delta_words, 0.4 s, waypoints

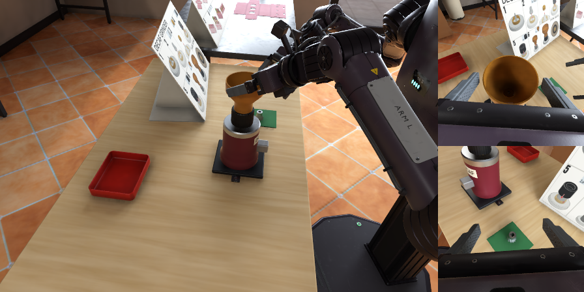R 180 512 872, -62 60 -50, -70 -15 69, 110. L 81 379 652, -56 57 59, 73 1 68, 110. Base. Camera 641, 1 67 75, 100 -2 0

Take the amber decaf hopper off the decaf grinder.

R right 0 tipaway 0 L left 11 down 11 away 11 tipright 1 B500500500
